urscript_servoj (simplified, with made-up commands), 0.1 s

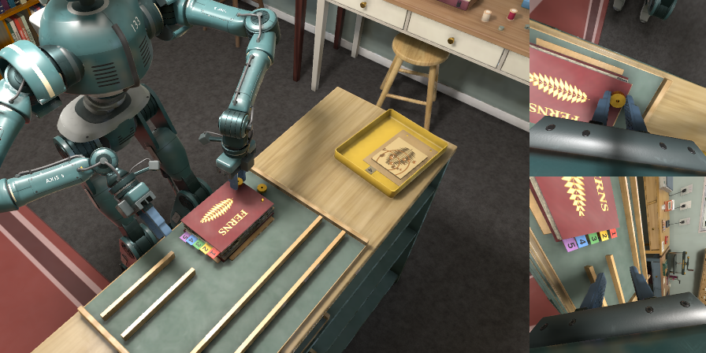R joints 53 63 -69 133 21 -72 -17, 484 -232 121, 79 0 -61, 61 0 79, 43. L joints 94 15 -105 83 96 -76 -106, 487 26 73, 0 -1 -100, -12 99 -1, 25. Torso joints 408. Base. Camera 1084 -568 1085, -42 49 -76, 76 64 0
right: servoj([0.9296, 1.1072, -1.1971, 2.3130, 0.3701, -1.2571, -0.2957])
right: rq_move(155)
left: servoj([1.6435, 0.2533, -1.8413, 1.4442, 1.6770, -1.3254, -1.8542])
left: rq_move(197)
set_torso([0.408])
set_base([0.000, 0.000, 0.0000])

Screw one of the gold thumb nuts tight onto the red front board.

right: servoj([0.9270, 1.1071, -1.1985, 2.3116, 0.3659, -1.2545, -0.2942])
left: servoj([1.6260, 0.2518, -1.8257, 1.4346, 1.6690, -1.3419, -2.3411])
left: rq_move(255)
set_torso([0.410])
set_base([0.000, 0.000, 0.0003])
